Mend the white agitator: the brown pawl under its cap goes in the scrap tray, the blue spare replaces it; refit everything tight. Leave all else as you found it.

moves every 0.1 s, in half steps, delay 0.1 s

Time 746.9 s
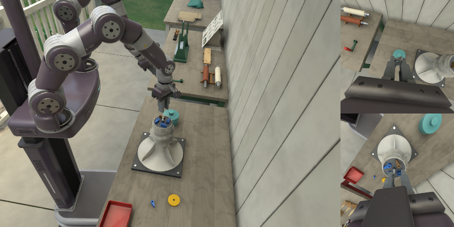C542 R509669445501600499565500576022e461566421 L501659503561579509497514401016e435552493

R497512499
hold
hold
hold
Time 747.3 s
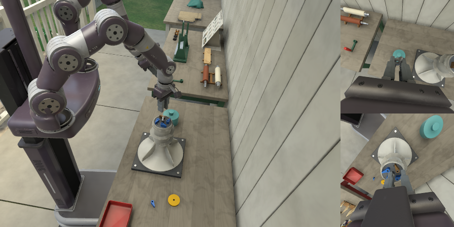C542 R509671446500600500565500576022e462567421 L501659503561579509497514401016e435552493

R497518499500492500500
R497536497500486500500
R497542497
R497536497500496500500
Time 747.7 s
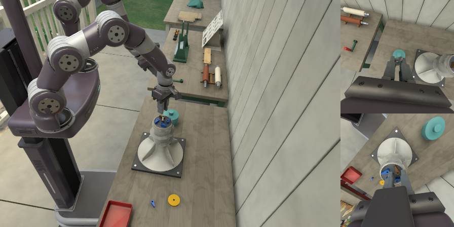C542 R508676446499600500560500580022e464571422 L501659503561579509497514401016e435552493

R497532499
R497528499
R497516499
R497506499
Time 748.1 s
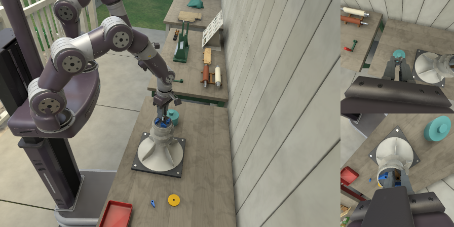C542 R508683446499600500560501580022e466574424 L501659503561579509497514401016e435552493

hold
R497498499499500498478
hold
hold
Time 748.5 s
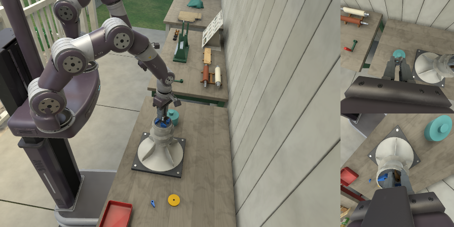C542 R508683446500600500560500580013e466574424 L501659503561579509497514401016e435552493

hold
R499498498
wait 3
R497466499
R496434495502500499500
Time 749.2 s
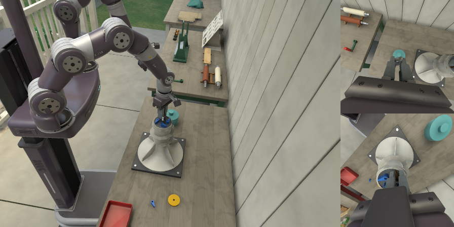C542 R508681446500600500560500580013e465573423 L501659503561579509497514401016e435552493

R487424475504504494500
R474438450507510489500
R463470418509516482500
R454502391509524476500
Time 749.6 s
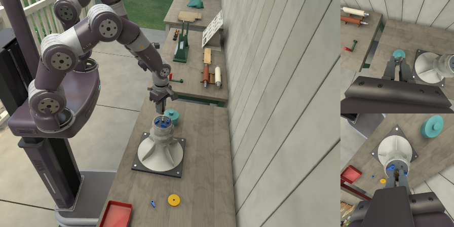C542 R504669437508600504564491576013e456560414 L501659503561579509497514401016e435552493

R449526378508528470500
R449538382510534467500
R451548384512550466500
R453552383517570469500
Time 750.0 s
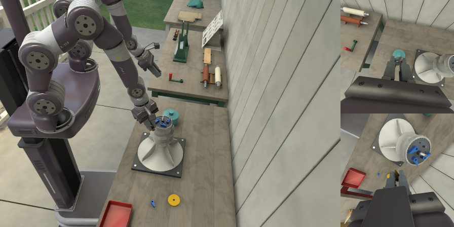C542 R494676413532594507577469555013e449557403 L501659502561579509497514401016e435552493

R455558376522586471500
R452560381525596474500
R450564386527602480500e549574439
R450566392531606487500e544578432 Le502500499
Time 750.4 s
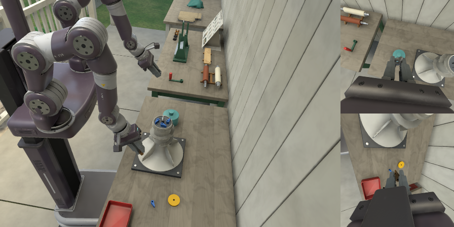C542 R485689389550587497586450491013e456569390 L501659502561579509497514401016e435552493

R452568398533606491500
R453570402533604491500
R452576404532604489500
R450582405531604485500
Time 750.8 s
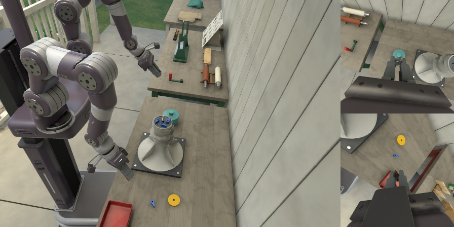C542 R475704368548586481550456425013e460586373 L501659502561579509497514401016e436552493

R453590408528600484500
R456598416524592485500
R466596440519570489500
R477584464514548491500
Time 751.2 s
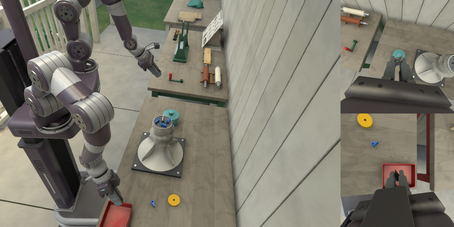C542 R467723351541586469491470405013e458607358 L501659502561579509497514401016e436552493

R488560483507526495500
R494536496
R498516501
hold
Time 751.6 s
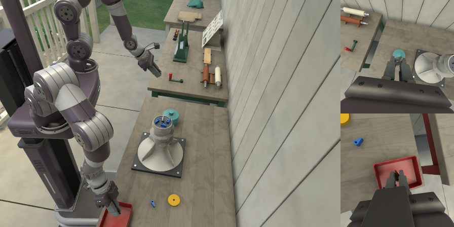C542 R466732349539586467479473406013e458616356 L501659502561579509497514401016e436552493

hold
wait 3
R499498503
hold
hold
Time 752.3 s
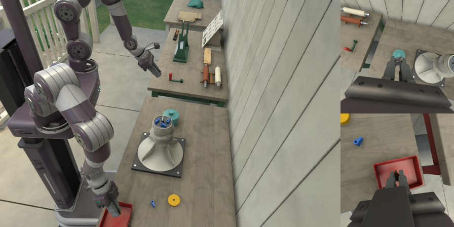C542 R466732349539586467479473406013e458616356 L501659502561579509497514401016e436552493

hold
R498516501
R500530500499498498500
R500534500
R498532501
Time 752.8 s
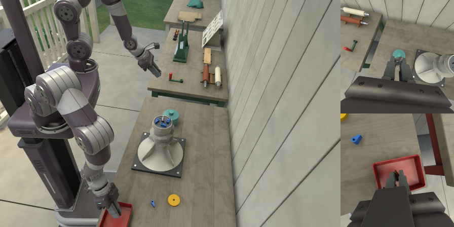C542 R466737349540586467480473406013e458621356 L501659502561579509497514401016e436552493

R498528501
R499524503
R499514503
R498504501
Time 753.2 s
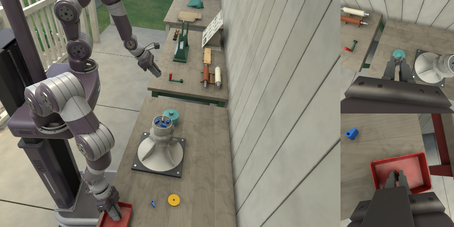C542 R466742349540586467480473406013e458626356 L501659502561579509497514401016e436552493

hold
hold
R498498501
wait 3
R500498500500500500515
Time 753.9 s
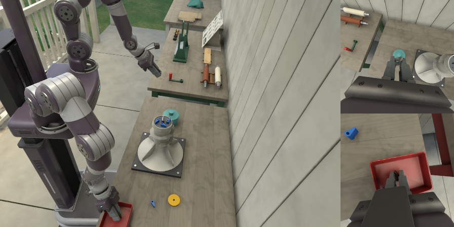C542 R466742349540586467480473406013e458626356 L501659502561579509497514401016e436552493

hold
R498500501
hold
hold
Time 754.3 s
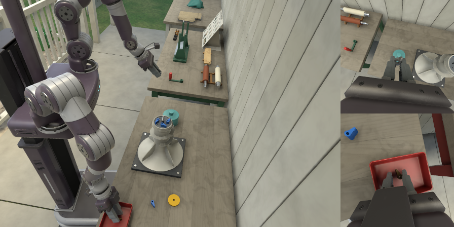C542 R466743349540586467480473406028e457626356 L501659502561579509497514401016e436552493

hold
R498458501
R503420503502504499500
R523422511513520489500
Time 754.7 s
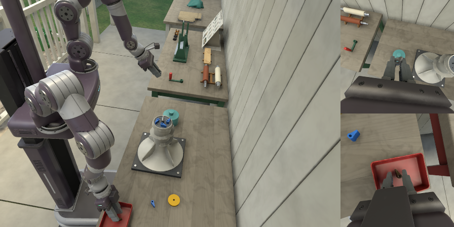C542 R466735349540586467479474406028e458618356 L501659502561579510497514401016e436552493

R547448520527540480504
R571472526543562470500
R584484530554580466500
R586496536560590477500
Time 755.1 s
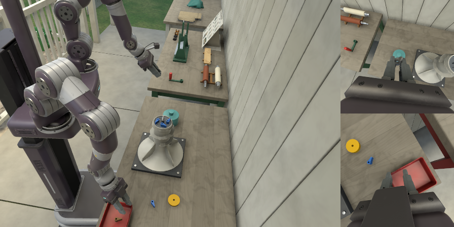C542 R479728354544586474440506420032e464609363 L501659502561579510497514401016e436552493

R585504538563586497500
R587514542553564530500
R585518545542534555503
R569520540532510555500
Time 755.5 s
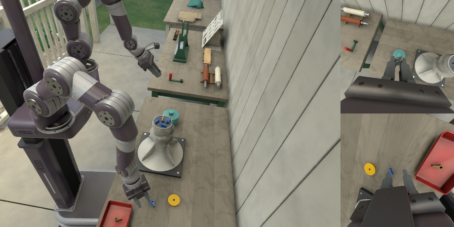C542 R497731362519598491409514461035e475606371 L501659502561579509497514401016e436552493

R547522526520496540500
R523516511508494523500
R505506507
hold
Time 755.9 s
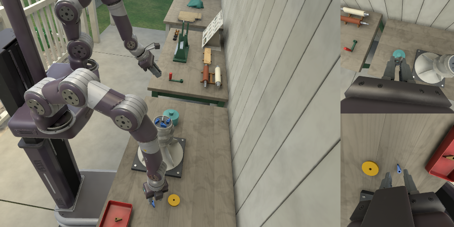C542 R504734366499600500408499460035e481611373 L501659502561579509497514401016e435551493

R498498501
R497502499499502498500
R493524498500512500500
R489548498500524500500
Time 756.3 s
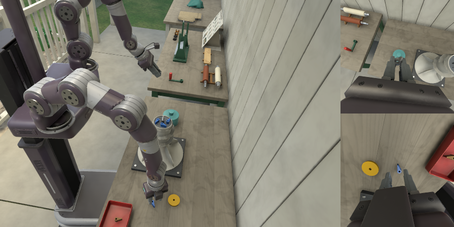C542 R503736366500600500407500464035e481613372 L501659502561579509497514401016e436552493

R491552499500520500500
R496542499
R498524501
R498506501
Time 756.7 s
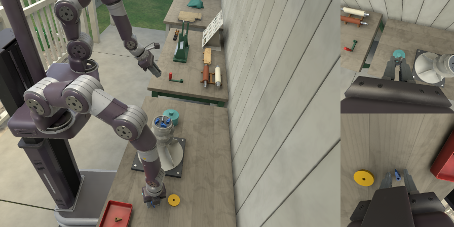C542 R502746365499600500404499472035e481622372 L501659502561579509497514401016e435551493

hold
R498498501499500498465
R498498501
hold
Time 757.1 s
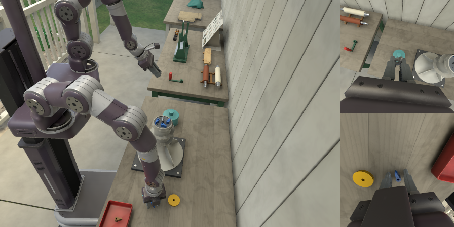C542 R502746365500600500404500472013e481622372 L501659502561579509497514401016e435551493

hold
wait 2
R498484501
R499464503500496500500
R499432509500478500500
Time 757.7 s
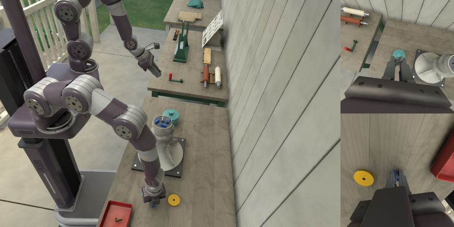C542 R502742366501600500404501471013e481618372 L501659502561579510497514401016e435551493

R500406517500456500500
R501388534501430502500
R501384551501410502500
R500390561501400502500
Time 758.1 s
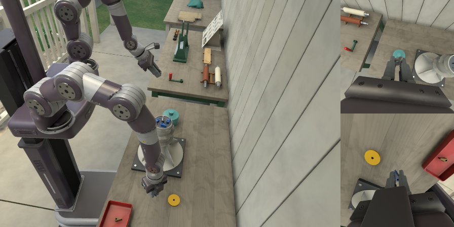C542 R503721372501600500427500432013e479598377 L501659502561579510497514401016e436552493

R502398567501394502500
R503410569501392502500
R505416568501392502500
R503422571501392502500
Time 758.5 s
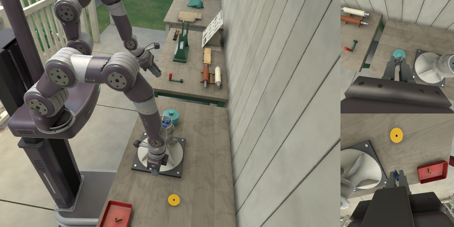C542 R504702386501600499494499400013e473581389 L501659503561579510497514401016e436552493

R503428571503394501500
R504432573503394501500
R505434575503392501500
R503438575501394502500
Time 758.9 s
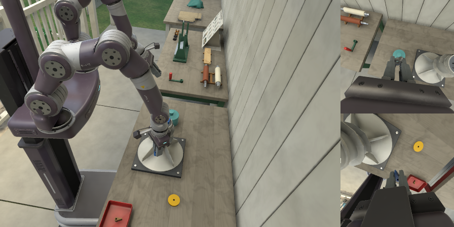C542 R505688401500600500565500424013e467571398 L501659503561579510497514401016e436552493

R504438579500392500500
R505440583502392499500
R505442587503392501500
R505446594503394501500
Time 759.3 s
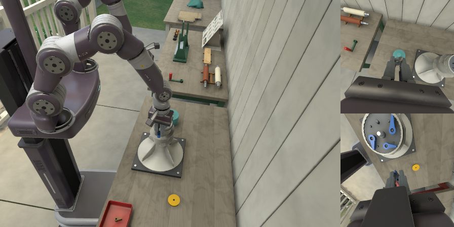C542 R506675417500600500600500491013e462565407 L501659503561579509497514401016e436552493

R507450599502394499500
R507460606502398499500
R507478606501406502500
R506508585503426501500
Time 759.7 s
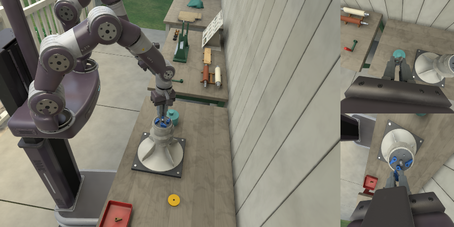C542 R508668439500600499581501559013e460564417 L501659503561579510497514401016e436552493

R503538552502450499500
R500552523502474499500
R498552507
R498534501
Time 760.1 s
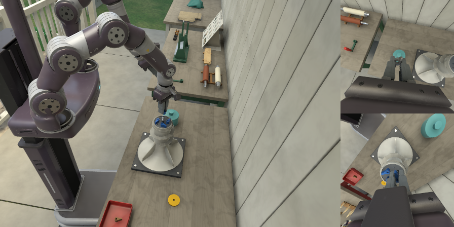C542 R509677446500600500565501576013e464571422 L501659503561579509497514401016e436552493

hold
hold
hold
hold
hold
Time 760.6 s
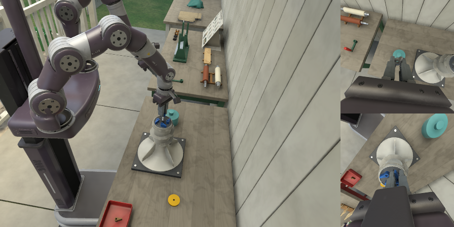C542 R509679446500600500565500576013e464572423 L501659503561579509497514401016e435552493

R499498496
hold
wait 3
R497500499
R497502499
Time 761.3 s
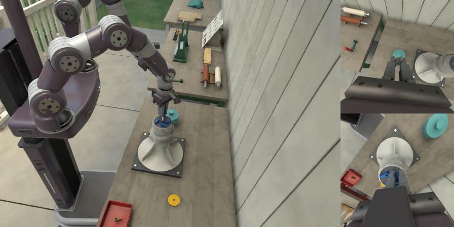C542 R509679446500600500565500576013e464572422 L501659503561579509497514401016e436552493

R497506497
R497510499
R497510499
R499510498
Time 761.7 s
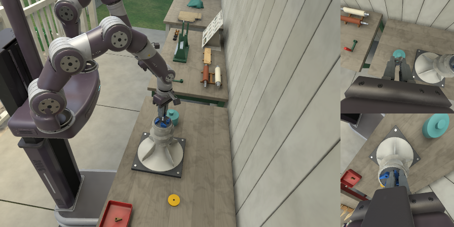C542 R508681446500600500565500576013e465573423 L501659503561579509497514401016e436552493

R499512498
R499510498
R499508498
R499504496
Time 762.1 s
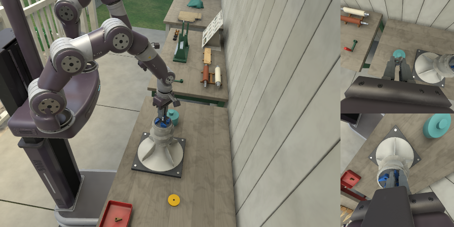C542 R508683446500600500565500576013e466575423 L501659503561579509497514401016e436552493

hold
hold
R499500498500500500510
R499498498500500500509
hold
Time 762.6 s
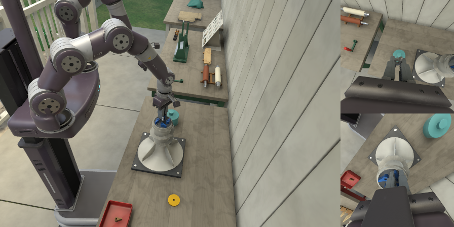C542 R509683446500600500565500576023e466575423 L501659503561579509497514401016e436552493

hold
hold
hold
hold
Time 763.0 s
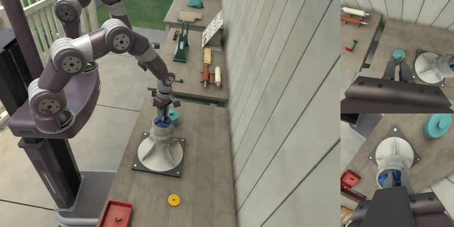C542 R509683446500600500565500576022e466575423 L501659503561579509497514401016e435551493

hold
R497464497
R497432492501500497500
R503430472503506490500
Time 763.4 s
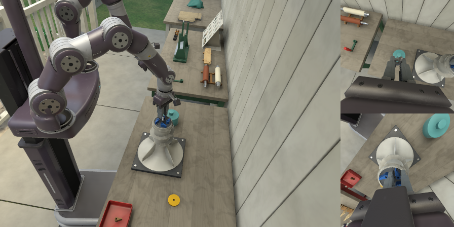C542 R509677445500600500565499576022e463570422 L501659503561579509497514401016e436551493

R509454440507516483500
R520492404512526473500
R528522378516534461510
R528544367518548454500
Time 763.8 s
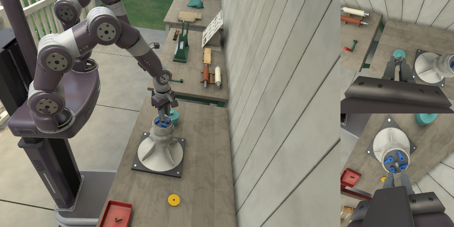C542 R513674428520598507575480563027e459563410 L501659503561579509497514401016e436552493

R528552372520564453519e511518441
R525558381528584459500e531538449
R521560389537596466513e544552451
R515566397544604474500e545566453 Le502500499
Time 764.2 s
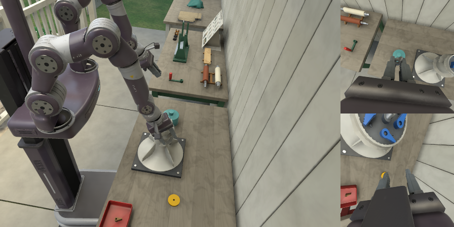C542 R518685404550586505586449509059e464570398 L501659503561579509497514401016e436552493

R512570407549606483511
R511574416554604490500
R509578423555602494503
R506586430557602493500
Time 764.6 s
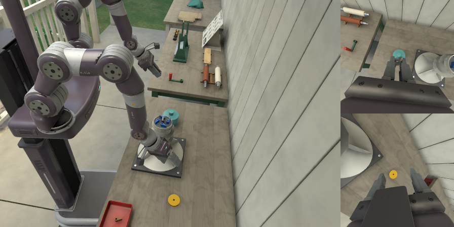C542 R521701386557582496559455432073e472585389 L501659502561579509497514401016e436551493

R506594437556600491500
R504606446554594492500
R504614456550584491500
R499600473538562493500
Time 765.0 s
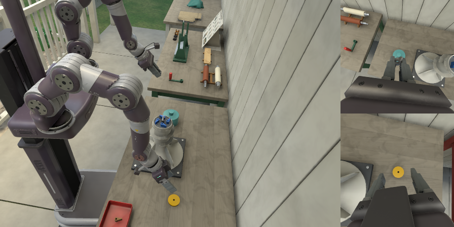C542 R523722374557582490499488401073e478606382 L501659502561579509497514401016e436551493

R497574486524540496500
R497540497512520498500
hold
hold
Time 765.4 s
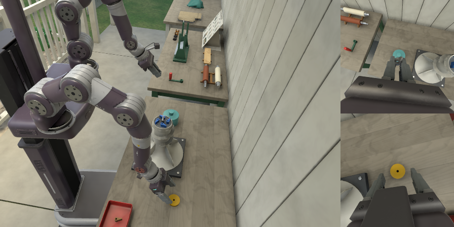C542 R522732372556582489480500402073e479616381 L501659502561579509497514401016e436551493

R498500501499500498500
hold
hold
hold
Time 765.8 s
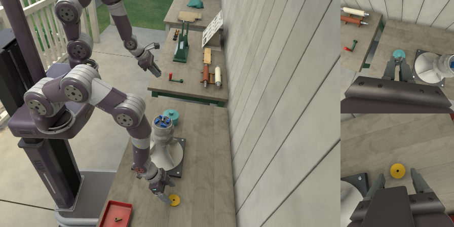C542 R522733372557581488480500402073e479616381 L501659502561579509497514401016e436551493

hold
R499496503
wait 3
R514524497
R530548494
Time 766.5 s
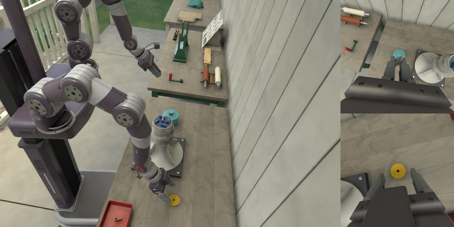C542 R523733373557581488480500402073e480618381 L501659502561579509497514401016e436551493

R528548495
R520534495
R514524497
R512522498
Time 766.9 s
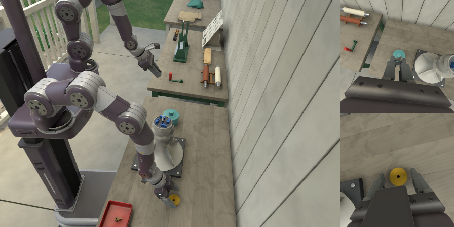C542 R528742371557581488480500402073e481627381 L501659502561579509497514401016e436551493

R506512500
hold
R498498501
R498500501500500500470
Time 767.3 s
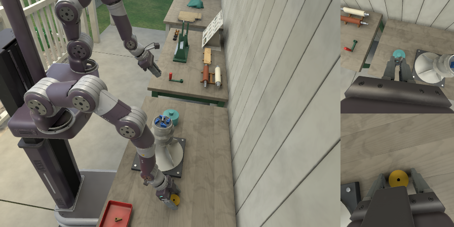C542 R530745371557581488480500402073e481630381 L501659502561579509497514401016e436551493

hold
R498498501
hold
hold
hold
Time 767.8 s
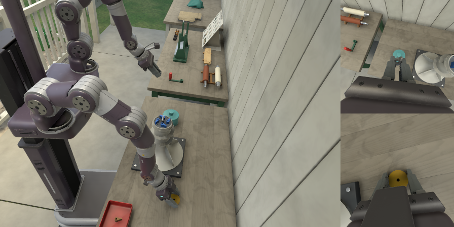C542 R530745371557581488480500402052e481630381 L501659502561579509497514401016e436551493

R497486499
R498468501
R498434507500498500500
R494404515500496500500
R491384529500494500500
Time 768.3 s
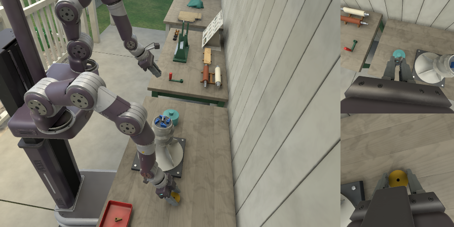C542 R529735372557581489481500402052e481617381 L501659502561579510497514401016e436551493

R487376543500490500500
R485378556501486502500
R484384565501484502500
R482386572500484500500
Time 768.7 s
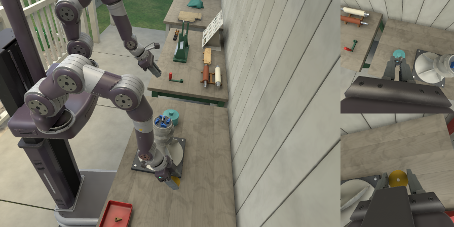C542 R527710381557582493489500401052e476593388 L501659503561579510497514401016e436551493

R480392577502482499500
R479394586502478499500
R478400588500476500500
R475404593501474502500
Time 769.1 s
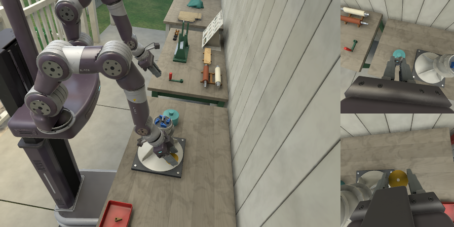C542 R523688398558581501502500400052e465573397 L501659503561579510497514401016e436551493

R475406600503474501500
R475412604502472499500
R470420610500470500500
R469438612501468502500
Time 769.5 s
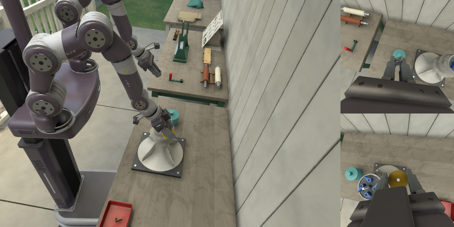C542 R518670418557581512521499402052e451560405 L501659503561579509497514401016e436551493

R471458612503470501500
R477496586502476499500
R485530556502484499500
R493542528
